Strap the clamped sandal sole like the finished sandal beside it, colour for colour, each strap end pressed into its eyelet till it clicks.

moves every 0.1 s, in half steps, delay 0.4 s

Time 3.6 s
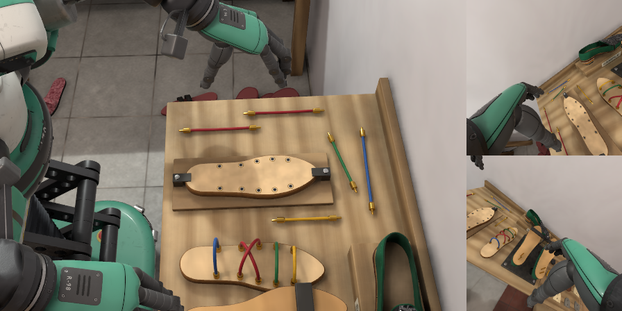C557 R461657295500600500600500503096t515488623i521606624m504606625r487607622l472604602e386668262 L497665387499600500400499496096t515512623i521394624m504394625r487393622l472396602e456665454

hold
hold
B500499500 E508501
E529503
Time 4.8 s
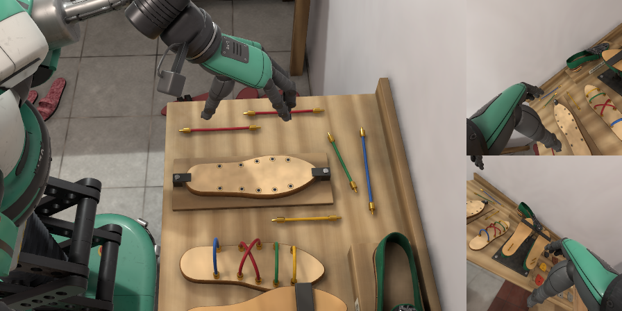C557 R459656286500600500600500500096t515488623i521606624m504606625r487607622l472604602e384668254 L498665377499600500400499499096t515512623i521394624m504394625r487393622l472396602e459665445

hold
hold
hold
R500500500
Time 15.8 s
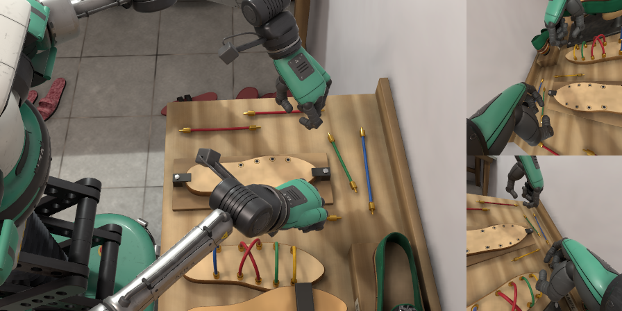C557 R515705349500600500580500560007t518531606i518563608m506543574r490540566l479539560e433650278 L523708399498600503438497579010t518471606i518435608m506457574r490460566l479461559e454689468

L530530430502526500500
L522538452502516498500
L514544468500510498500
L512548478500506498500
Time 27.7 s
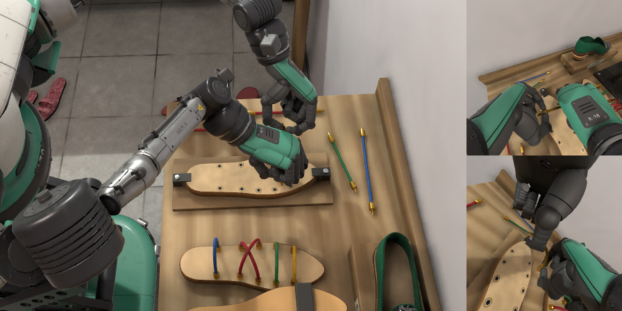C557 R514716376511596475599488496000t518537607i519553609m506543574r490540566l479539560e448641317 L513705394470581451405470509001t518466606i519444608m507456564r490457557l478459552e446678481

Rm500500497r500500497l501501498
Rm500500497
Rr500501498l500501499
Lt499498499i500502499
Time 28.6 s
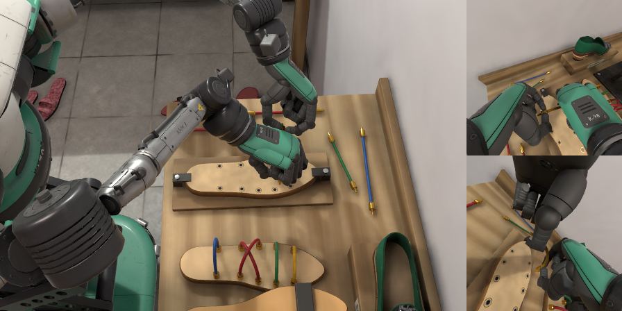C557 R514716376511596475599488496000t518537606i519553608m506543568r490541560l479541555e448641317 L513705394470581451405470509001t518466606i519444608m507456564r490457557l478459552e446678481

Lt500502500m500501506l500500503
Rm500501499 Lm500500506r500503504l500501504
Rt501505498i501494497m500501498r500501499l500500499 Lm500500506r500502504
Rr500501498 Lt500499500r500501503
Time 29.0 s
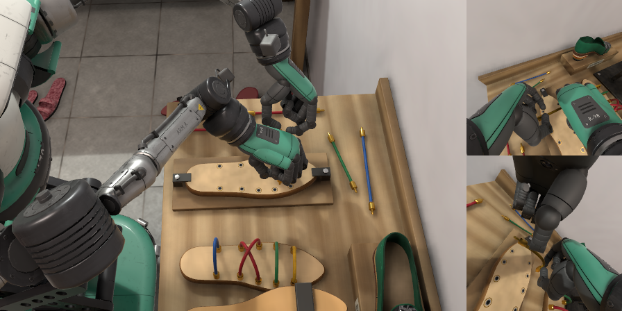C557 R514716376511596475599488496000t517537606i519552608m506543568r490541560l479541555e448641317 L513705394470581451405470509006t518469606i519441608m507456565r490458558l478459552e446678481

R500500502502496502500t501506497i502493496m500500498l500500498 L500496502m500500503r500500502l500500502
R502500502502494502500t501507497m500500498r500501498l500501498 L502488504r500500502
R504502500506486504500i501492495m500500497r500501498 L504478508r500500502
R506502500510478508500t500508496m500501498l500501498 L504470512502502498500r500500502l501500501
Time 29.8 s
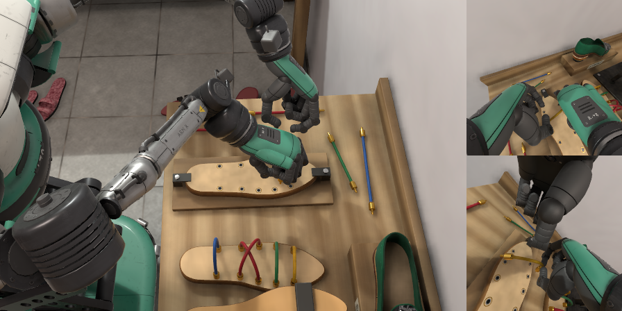C557 R514716376510597478599490502000t518537606i521552609m506544564r490543557l478542552e448642312 L514702396470581451405470509008t518469606i518436608m507456574r490460564l478460558e446677481

R510510504518480508500r499501500 L478514554530538468500
R510510502518488504500 L476516556530538466500
R508510500516496502500e500516480 L474516556530538468500
R504508500512498502500e498508486 L476516554530538470500
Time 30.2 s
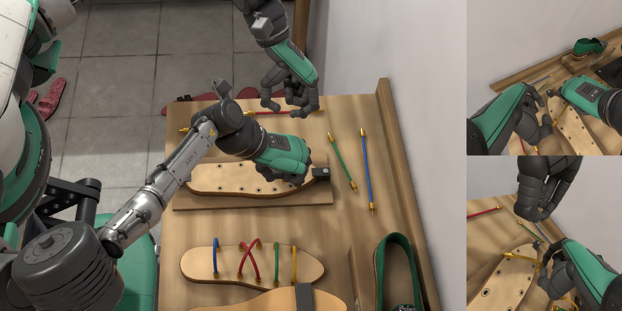C557 R517718377505600492597497525000t518537606i521552609m506545563r490543556l478542551e449648303 L512700404475591466404482522007t518469606i518436608m507456574r490460566l478461559e443676485

R502506502508500502500 L480514546524532474500
L484510532516522480500
L490506518510512488500
hold
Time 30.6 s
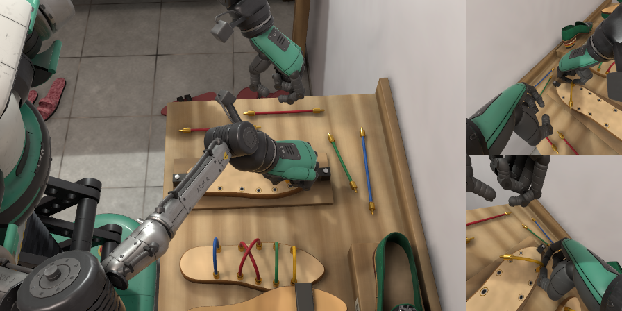C557 R518720378503600502595496530000t518537606i521552609m506545563r490543556l478542551e449651299 L508704415489599488409495542007t518469606i518436608m507456574r490460566l478461559e435677492

L500500502502502500500
hold
hold
hold
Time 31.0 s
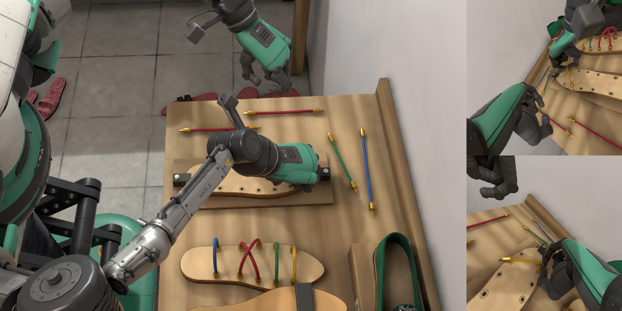C557 R518721378502600504595496530000t518537606i521552609m506545563r489543556l478542551e449652298 L506706421501600500416500554007t518469606i518436608m507456574r490460566l478461559e431678496

hold
hold
R504500496500500496500
R508500494
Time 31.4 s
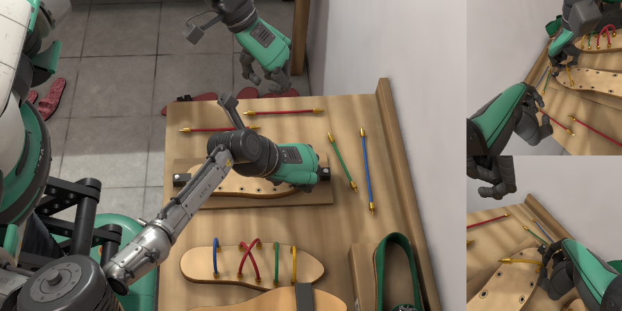C557 R518721378502600504595496530000t518537606i521552609m506545563r489543556l478542551e449652298 L506706421500600500416500555007t518469606i518436608m507456574r490460566l478461559e431678496

R506502494500500496500
hold
R500504500
R500504500
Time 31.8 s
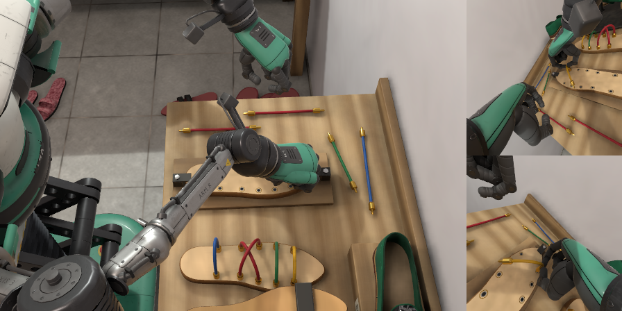C557 R519721377504600504595495530000t518537606i521552609m506545563r489543556l478542551e449652298 L506706421500600500416500554007t518469606i518436608m507456574r490460566l478461559e431678496

R500508500
R498506500502500500500
R498506498508500500500
R500504496512500502500
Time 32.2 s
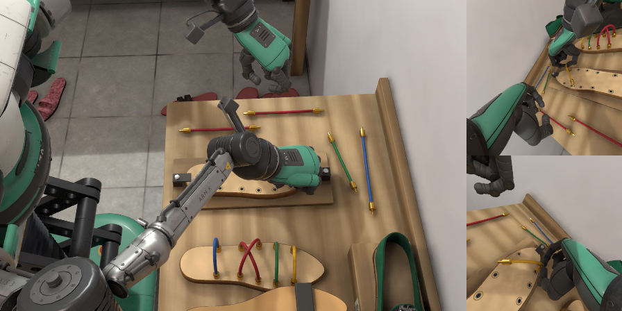C557 R520721377505600504595494530000t518537606i521552609m506545563r489543556l478542551e449652298 L506706421500600500416500554007t518469606i518436608m507456574r490460566l478461559e431678496

R500504496510500502500
hold
hold
hold
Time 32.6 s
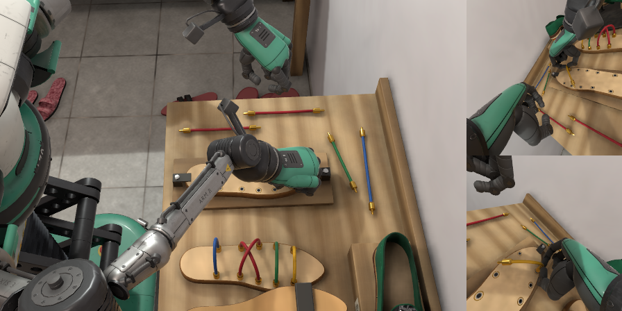C557 R520722377505600508595493529000t518537606i521552608m506545563r489543556l478542551e449654296 L506706421500600500416500554007t518469606i518436608m507456574r490460566l478461559e431678496

hold
hold
hold
hold
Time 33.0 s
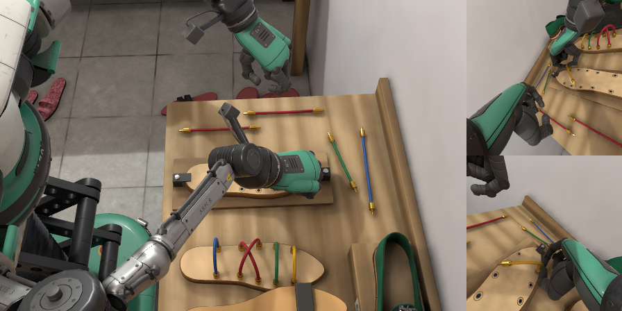C557 R520722377504599511595493529000t518537606i521552608m506545563r489543556l478542551e449654295 L506706421500600500416500554007t518469606i518436608m507456574r490460566l478461559e431678496

R496504500
hold
R496508498
R498512498
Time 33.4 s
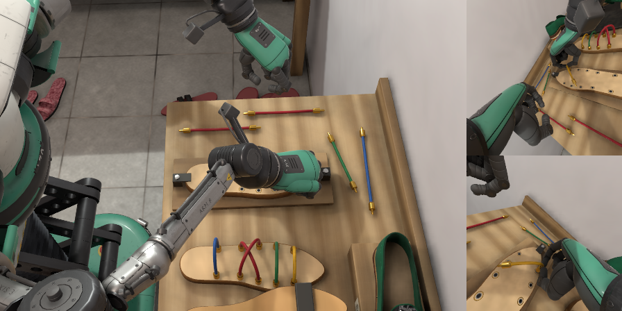C557 R520722377504599511595493529000t518537606i521552608m506545563r489543556l478542551e449654295 L506706421500600500416500554007t518469606i518436608m507456574r490460566l478461559e431678496

R498516498
R498518498
R498522498
R498524498
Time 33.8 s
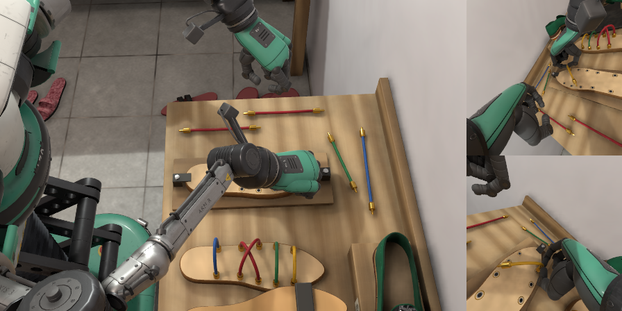C557 R519723377505599511595492529000t518537606i521552608m506545563r489543556l478542551e448655295 L506706421500600500416500554007t518469606i518436608m507456574r490460566l478461559e431678496

hold
R498516500
hold
hold
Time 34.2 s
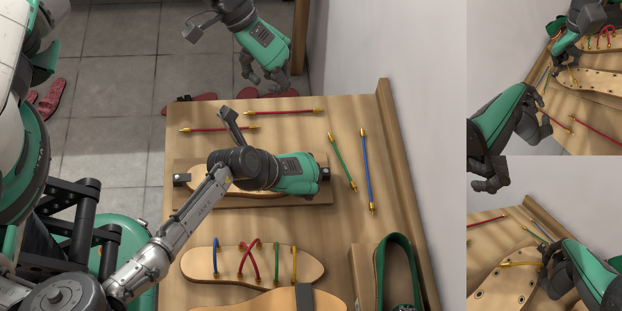C557 R519724376505599511595492529000t518537605i521552607m506545563r489543556l478542551e449655294 L506705421500600500416500554007t518469606i518436608m507456574r490460566l478461559e431678496

R498520498
R498524498
Rt500507498
R498524498i500492497
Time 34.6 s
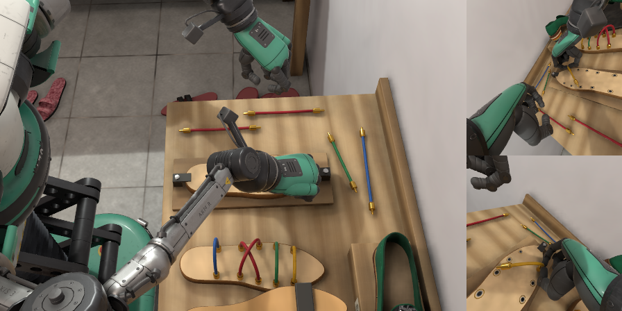C557 R519725377505599511595492529000t518537605i521552607m506545563r489543556l478542551e449656294 L506705421500600500416500554007t518469606i518436608m507456574r490460566l478461559e431678496

hold
hold
hold
hold
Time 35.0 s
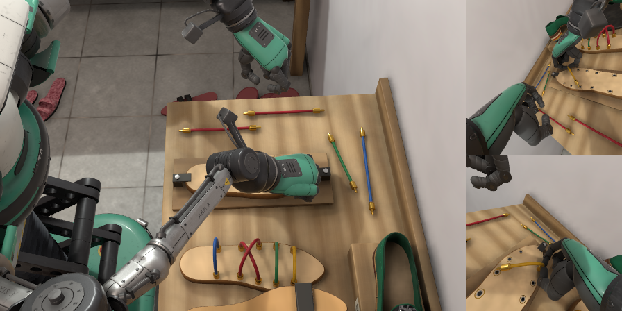C557 R519725377505599512595492529000t518537605i521553607m506545563r489543556l478542551e449656294 L506705421500600500416500554007t518469606i518436608m507456574r490460566l478461559e431678496

hold
hold
R498512500e500496504
R498504500t500505499i499495498m500499502r500499501l501499501e498492504 Le500496500
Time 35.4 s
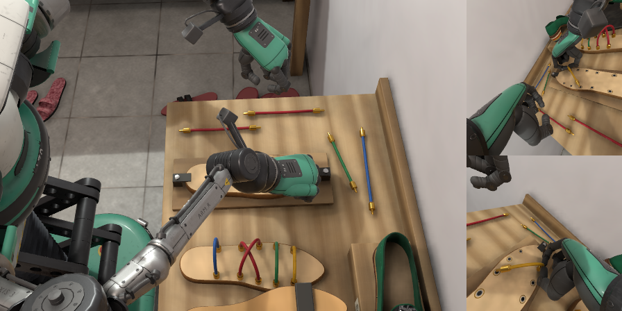C557 R519725376505599512595492529000t519537604i522552607m506545563r489543556l478542551e449656294 L506705421500600500416500554007t518469606i518436608m507456574r490460566l478461559e431678496

R498500500t499499501i497501500m500498506r500498504l501498504
R498498500t499494502i497508500m500500508r500499506l501498507
R498496498t499493503i497511501m500500509r500498508l500499504
R500496498t500494501
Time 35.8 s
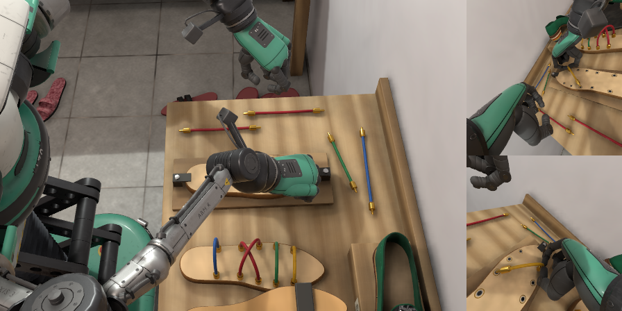C557 R519725376505599511595492529000t518537605i522553607m506545563r489543556l478542551e449655295 L506706421500600500416500554007t518469606i518436608m507456574r490460566l478461559e431678496

R502492496t500498499i499504500l500500502
R504490492t500500499r500500502 L500500498500498500500
R506482482 L498502494502494500500
R506478474l501500501 L498504486504486502500
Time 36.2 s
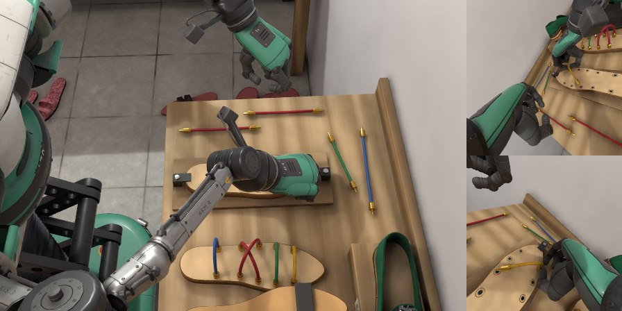C557 R519724376504599511595493529006t517532607i518561608m506544572r490541564l478540557e448655295 L506705421500600500416500554007t518469606i518436608m507456574r490460566l478461559e431677496

R504474468500496500500l501500501 L496506474508472502500
R500474462498492500500 L496508462510460502500
R496470448496488502500e472496462 L496510456514452502500
R492466434494484502500e464496454 L494512454514448504500
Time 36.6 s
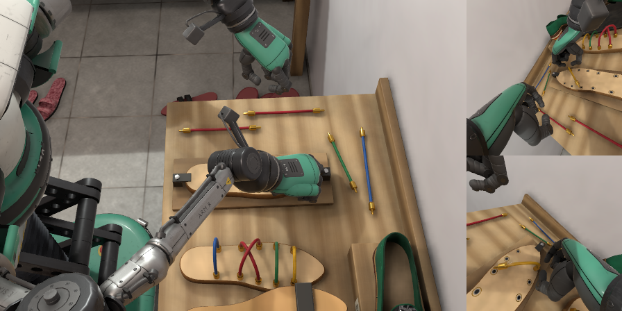C557 R520722374504599511595493529008t517531606i518563608m506544574r490540566l478539558e447654292 L506706421500600501415500552007t518469606i518436608m507456574r490460566l478461559e432677495

R491460424494480502500 L494512454514446504500
R489458420492478502500 L494512454514446504500e552472428
R489458418492476502500 L496512454514448502500e553474416
R489456418492476502500 L496512454516448502500e549480412
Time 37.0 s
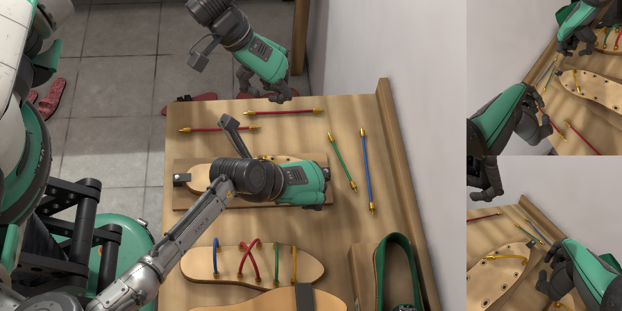C557 R520716365503600509593494535008t517531606i518563607m506544574r490540566l479539559e442654285 L505708414497600508404495526007t518469606i518436608m507456574r490460566l478461559e441673486

R489458422492478502500 L496512454514448504500e545484406
R490462430492480502500 L496514456514448504500e535476406
R492472446494484502500 L496516458514450504500e525466404
R496480464496490502500 L496516460514454504500e515460406
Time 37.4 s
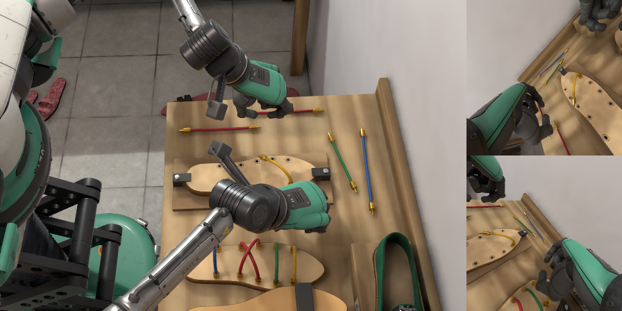C557 R518708349502600505587496549008t517531606i518563607m506544574r490540566l479539559e434656275 L504710405490598515401492489007t518469606i518436608m507456574r490460566l478461559e451669471

R496492484 L498520468510466502500e507468426
L500526478506478500500e504484448
R500496502 L502522488502488500500e502494470
L502520496
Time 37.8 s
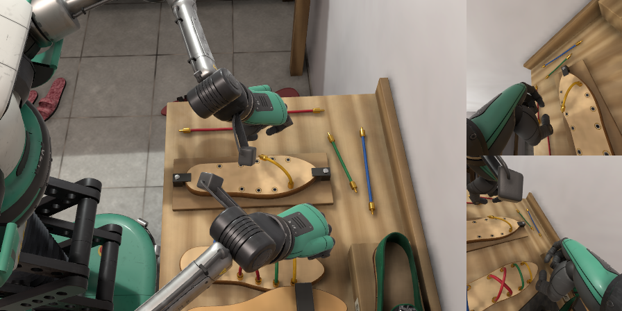C557 R516701335500600500580499560008t517531606i518563607m506544574r490540566l479539559e429658270 L503713395480596520413493451007t518469606i518436608m507456574r490460566l478461559e457662452

L502508498
hold
hold
hold
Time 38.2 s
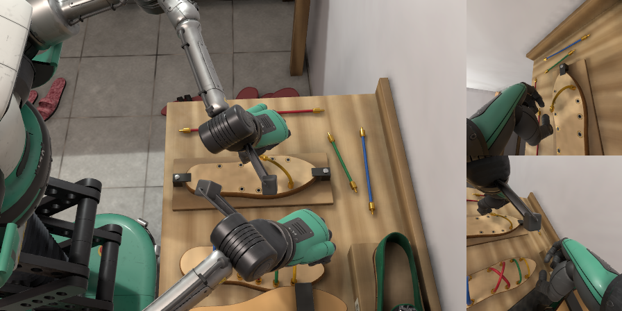C557 R516700334500600500580500560008t517531606i518563607m506544574r490540566l479539559e429658270 L503717392478595521419494441007t518469606i518436608m507456574r490460566l478461559e457660444

hold
hold
hold
L506498502504506504500
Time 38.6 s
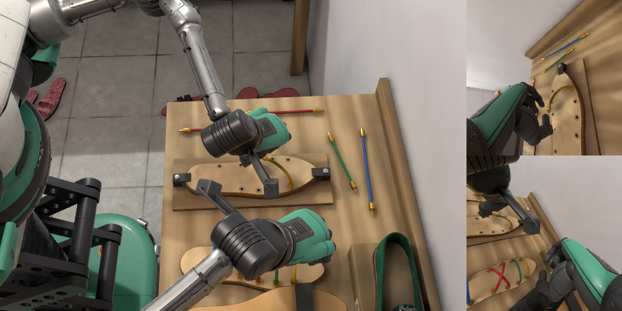C557 R516700334500600500580500560008t517531606i518563607m506544574r490540566l479539559e429658270 L503718392478595520419494441007t518469606i518436608m507456574r490460566l478461559e458661444

L510500502506512506500
L512506500506512506500
L510514496504508506500
L508516496
L504514494
L502508496
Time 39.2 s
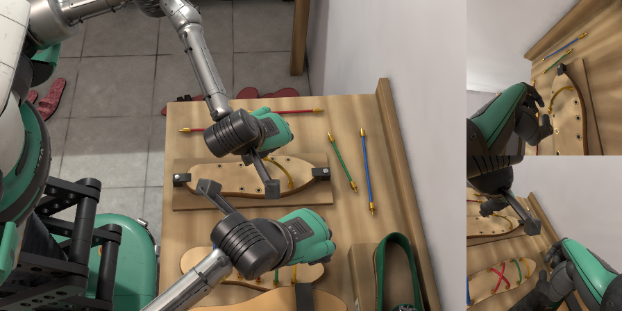C557 R516700334500600500580500560008t517531606i518563607m506544574r490540566l479539559e429658270 L505718392476594525416493446007t518469606i518436608m507456574r490460566l478461559e458661443

hold
hold
hold
Lt500496500i501505499
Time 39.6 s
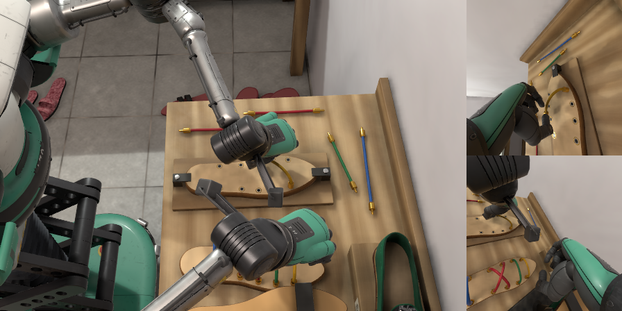C557 R516700334500600500580500560008t517531606i518563607m506544574r490540566l479539559e429658270 L506721391475593526416492447007t518469606i518436608m507456574r490460566l478461559e458663441

hold
Li500505500
Lt499498500i500504500
Li500505500
Lt500498500i501505500
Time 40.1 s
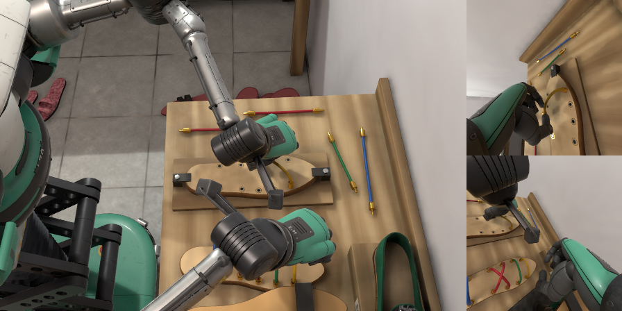C557 R516700334500600500580500560008t517531606i518563607m506544574r490540566l479539559e429658270 L506721391475593526416492447002t518466606i519441607m507456574r490460566l478461559e458663441

Lt500498500i500505500
Lt500497500i500505500
Lt500496500i501505499
Lt500495499i501506498
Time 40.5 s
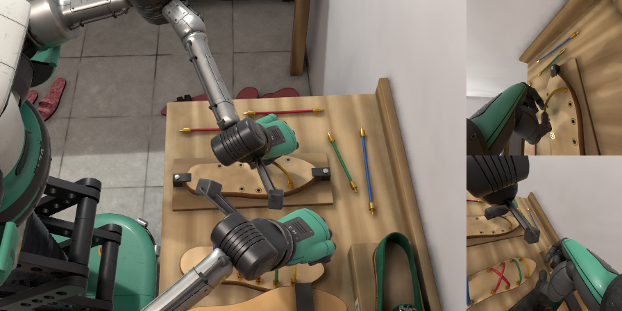C557 R516700334500600500580500560008t517531606i518563607m506544574r490540566l479539559e429658270 L506721391475593526416492447000t517464607i519446608m507456574r490460566l478461559e458663441

Lt501498498i501503498
Lt501495496i501506496m500500499r500500499l501500499
Lt501492495i502508494m500500497r500500497l501500497
Lt500494497i501506496
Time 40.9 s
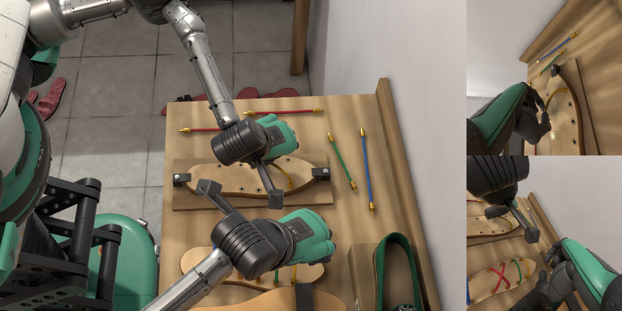C557 R516700334500600500580500560008t517531606i518563607m506544574r490540566l479539559e429658270 L506721391475593526416492447000t517463608i519447609m507456574r490460566l478461559e458663441

Lt500495498i500505497m500500497r500500497
Lm500500497r500500497l500500498
Lm500500497l500499498
Lm500500497r500499498
